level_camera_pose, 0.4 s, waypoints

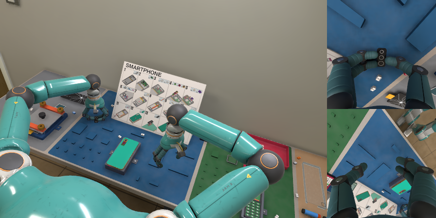R 92 755 588, -1 100 1, -89 0 -45, 65, tips 0 -42 146, 12 40 146, -12 40 146. L -265 882 911, -2 100 0, -98 -2 -20, 14, tips 0 16 130, 12 -15 131, -12 -15 131. Base. Camera 881, 6 65 76, 100 -9 0
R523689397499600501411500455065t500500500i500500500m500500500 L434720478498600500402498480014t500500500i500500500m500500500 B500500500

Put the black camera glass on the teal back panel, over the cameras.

L434721478498600499402498480000t500498498i500503499m500502498
